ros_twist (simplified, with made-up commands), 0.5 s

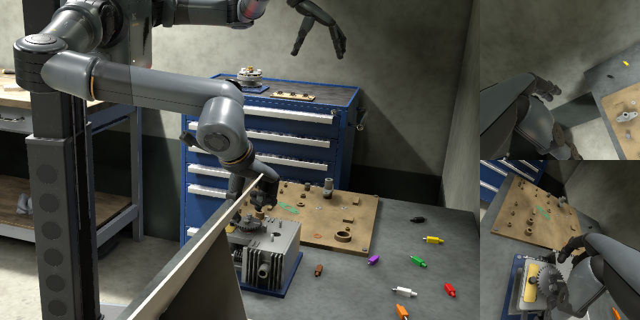R 477 -496 104, 0 0 -100, 63 78 0, 36, tips 17 11 115, 27 82 117, 6 44 72, -13 40 64. L 606 -12 363, 0 0 -100, -100 0 0, 96, tips 17 13 122, 29 -106 123, 6 -107 125, -18 -107 121. Base. Camera 524 -1417 522, -7 95 -32, 99 9 4

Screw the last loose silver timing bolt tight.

right_twist: {linear: {x: 0.001, y: 0.001, z: 0.012}, angular: {x: 0.01, y: -0.01, z: -0.07}}
right_gripper: {position: 0.032}
right_thumb: {thumb_x: 0.001, thumb_y: 0.009, thumb_z: -0.011}
right_index: {index_x: 0.000, index_y: -0.009, index_z: -0.011}
right_middle: {middle_x: 0.000, middle_y: 0.000, middle_z: 0.003}
right_ring: {ring_x: 0.000, ring_y: 0.000, ring_z: 0.003}
left_twist: {linear: {x: 0.000, y: 0.000, z: 0.000}, angular: {x: 0.00, y: 0.00, z: 0.00}}
left_gripper: {position: 0.096}
left_thumb: {thumb_x: 0.000, thumb_y: 0.000, thumb_z: 0.000}
left_index: {index_x: 0.000, index_y: 0.000, index_z: 0.000}
left_middle: {middle_x: 0.000, middle_y: 0.000, middle_z: 0.000}
left_ring: {ring_x: 0.000, ring_y: 0.000, ring_z: 0.000}
cmd_vel: {linear: {x: 0.000, y: 0.000}, angular: {z: 0.000}}
